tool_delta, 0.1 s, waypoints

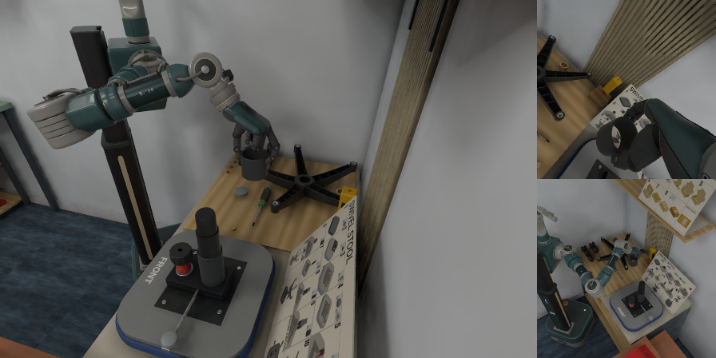R -26 365 627, -1 100 -9, 99 0 -16, 59, tips 16 9 125, 23 84 126, 6 83 126, -10 43 56, -22 42 51. Base. Camera 1429, 1 57 82, 100 -2 0

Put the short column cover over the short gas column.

R432467481501500505486t500514499i500493500m500493499r500500500l501500501 B500500500
